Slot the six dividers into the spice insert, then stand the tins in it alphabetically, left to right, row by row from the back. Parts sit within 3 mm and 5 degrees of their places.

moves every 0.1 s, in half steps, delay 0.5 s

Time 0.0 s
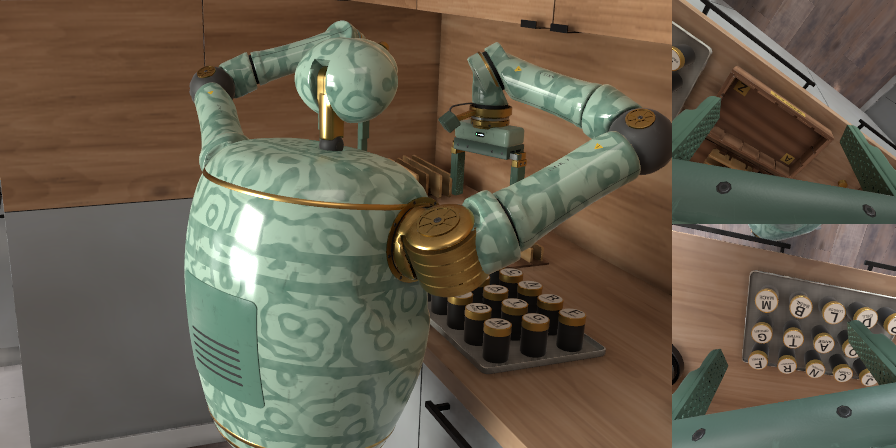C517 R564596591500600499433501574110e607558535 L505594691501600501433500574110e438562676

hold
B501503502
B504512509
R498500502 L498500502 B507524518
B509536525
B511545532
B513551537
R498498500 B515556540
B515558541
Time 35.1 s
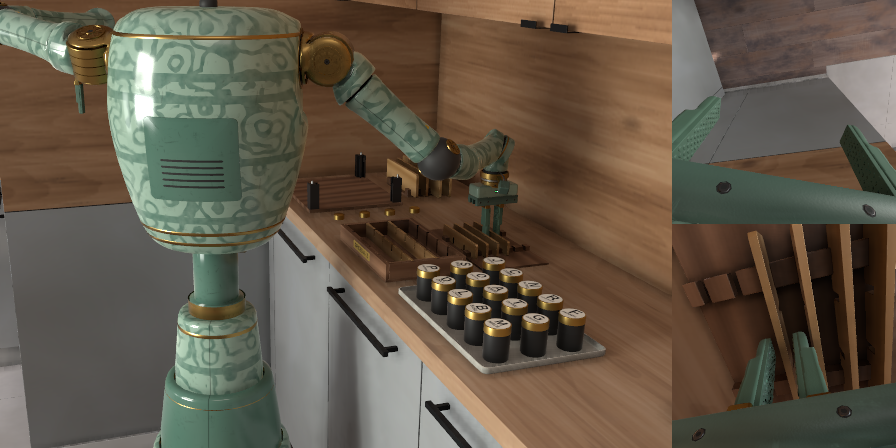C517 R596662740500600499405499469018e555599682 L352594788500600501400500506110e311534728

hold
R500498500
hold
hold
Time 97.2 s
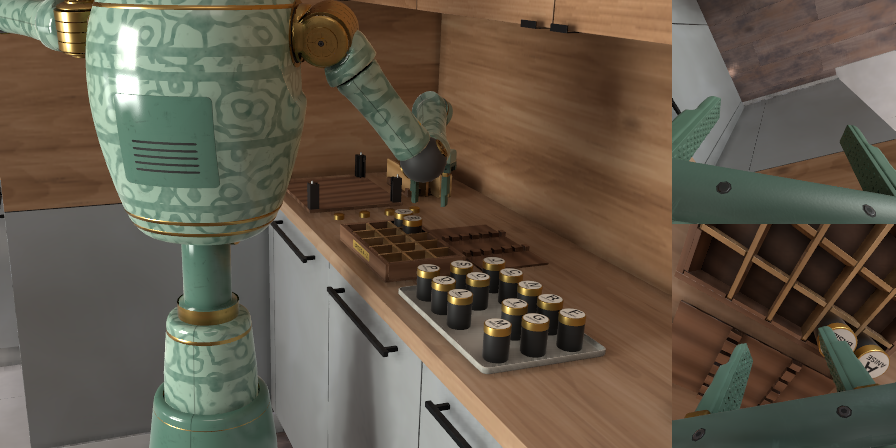C517 R557635720500600501411500546062e545591649 L368578769500600501402500521110e319527715

R544514403e477494432
R544518403e473498438
R544522405e470500447
R544526405e470502453
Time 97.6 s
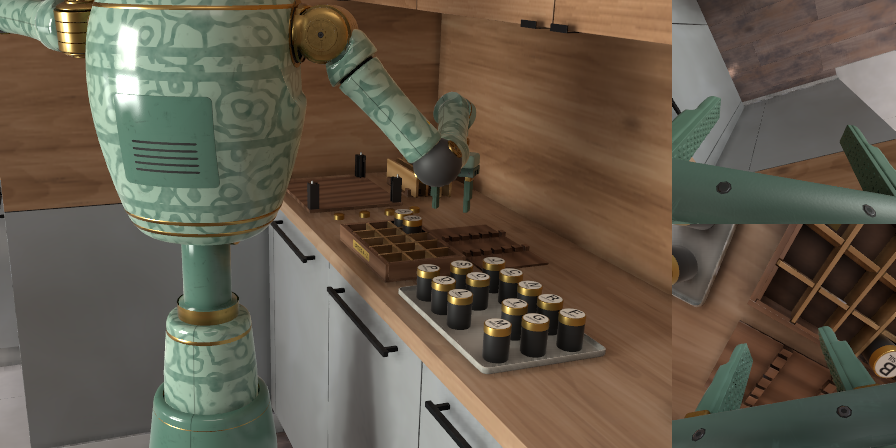C517 R567633700500600500411500545062e549589630 L368579769500600501402500521110e319527715

R542528405e471502460
R541532407498500500500e472502468
R536528421
R527522440
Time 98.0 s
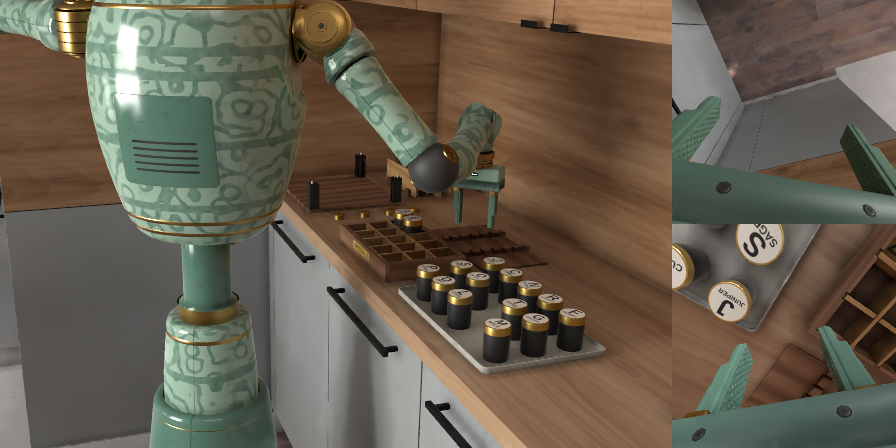C517 R577636679500600500411500545062e545588614 L368578769500600501402500521110e319527715

R517514461
R507506485
hold
hold
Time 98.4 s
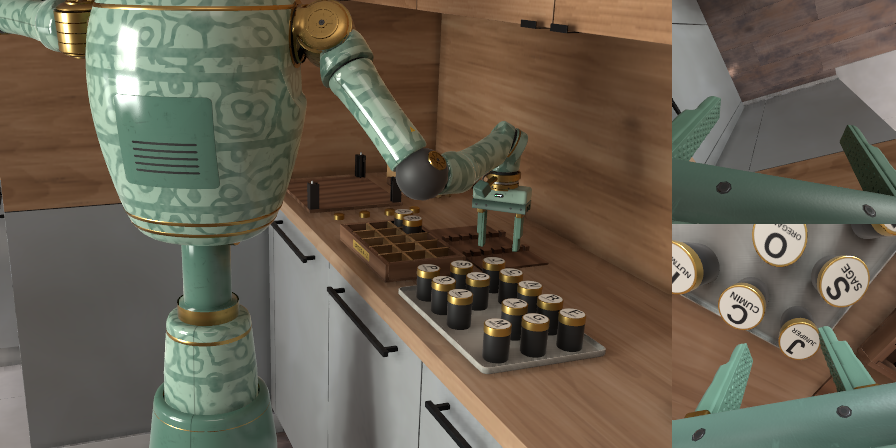C517 R587642658500600500411500545062e538588605 L368578769500600501402500521110e319527715

hold
R498514500500504500500
R496528500500508500500
R498534500500508500500
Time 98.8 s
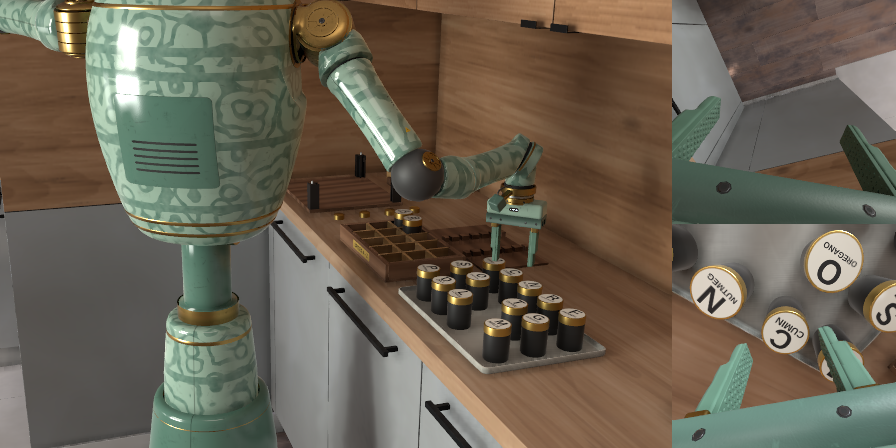C517 R591645650500600500411500545062e537588603 L368578769500600501402500521110e319527715

R500534500
R500530500500502500500
R500524500
R498514500
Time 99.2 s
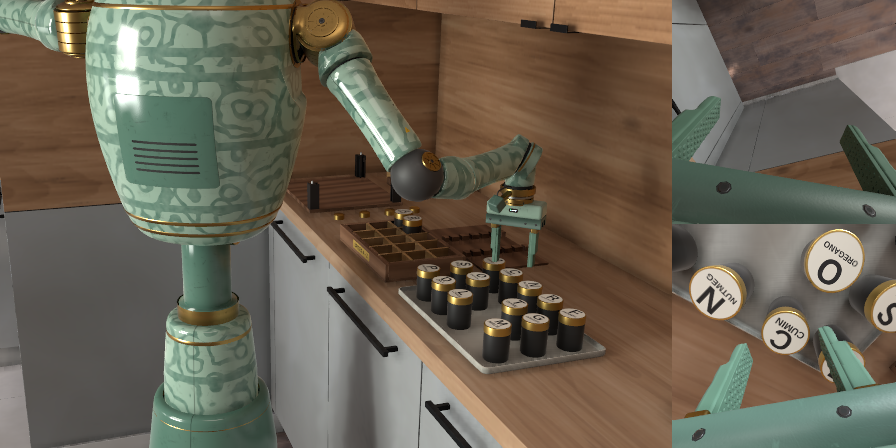C517 R591647650500600499411500546062e536588603 L368578769500600501402500521110e319527715

R498504500
hold
R500500498500500500480
hold
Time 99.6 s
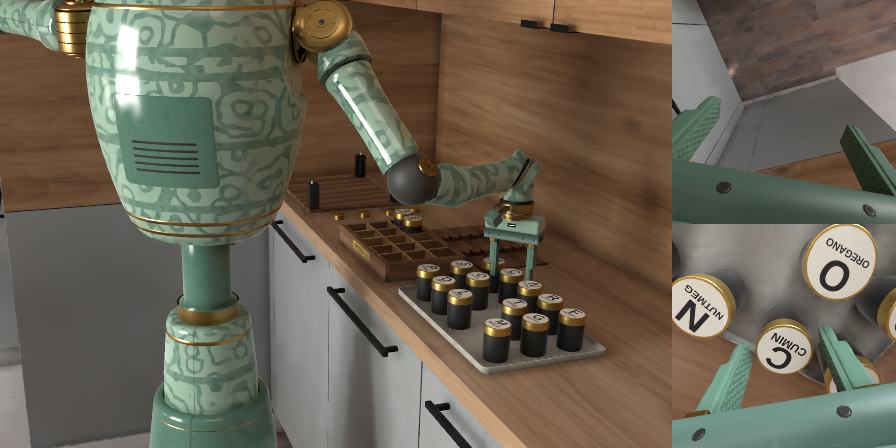C517 R591654650500600499413500550062e535590606 L368578769500600501402500521110e319527715

hold
hold
hold
R500498500500500500493
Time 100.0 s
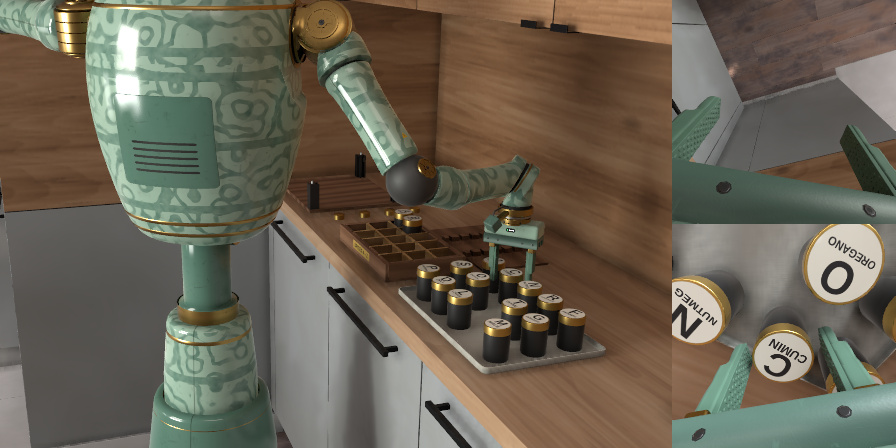C517 R590656650500600499413500550062e535591606 L368578769500600501402500521110e319527715

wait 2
R500476500500500500504e498498496
R500452500
R498432500
R498418506
R490424525
R478440548500498500500
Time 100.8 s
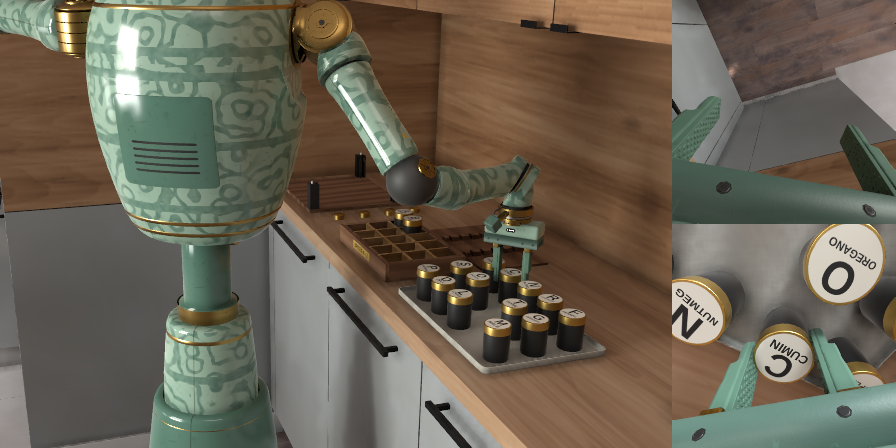C517 R591656650500600499413500550047e535591606 L368578769500600501402500521110e319527715

R466462574
R457484591e527500534
R454496599502498502500e526508548
R452500601e528508554
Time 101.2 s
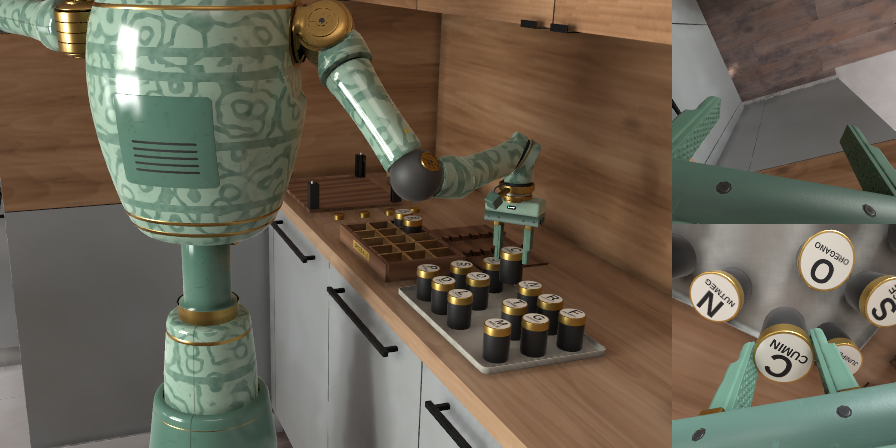C517 R590642650500600500413500550047e537587602 L368578769500600501402500521110e319527715

R452502599502498500500e527508558
R454502599502498500500e523510566
R454502599502498500500e518512574
R452502599502498500500e512512579
